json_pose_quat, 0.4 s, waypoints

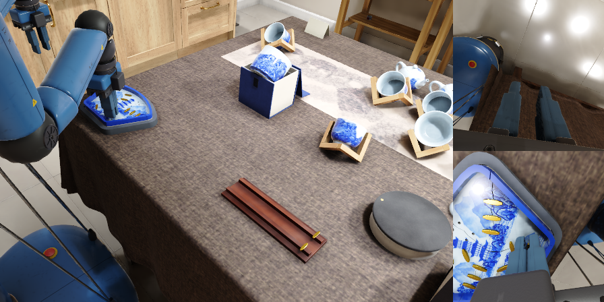R 344 10 823, -1 0 -100, -83 -56 0, 5. L 331 399 858, 0 0 -100, 98 21 0, 22. Base. Camera 22 -744 1383, 53 53 -66, 73 -68 4
{"right": {"position": [0.344, 0.010, 0.823], "rotation": [0.001, 0.885, -0.466, -0.003], "gripper": 0.005}, "left": {"position": [0.331, 0.399, 0.858], "rotation": [0.001, 0.628, 0.779, 0.000], "gripper": 0.022}, "base": [0.000, 0.000, 0.000]}

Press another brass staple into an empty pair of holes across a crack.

{"right": {"position": [0.344, 0.010, 0.813], "gripper": 0.000}, "left": {"position": [0.331, 0.400, 0.857]}}
